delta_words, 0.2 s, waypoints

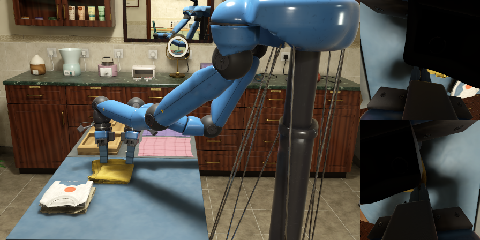R -195 599 1350, -10 95 -28, -1 28 96, 5. L -299 598 1352, 5 97 -24, 1 -24 -97, 7. Base. Camera 644, 1 30 95, 100 -2 0

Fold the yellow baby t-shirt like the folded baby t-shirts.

R left 1 up 13 near 1 tipaway 2 ccw 2 close 5 L up 12 near 5 tipaway 2 ccw 2 B500500500
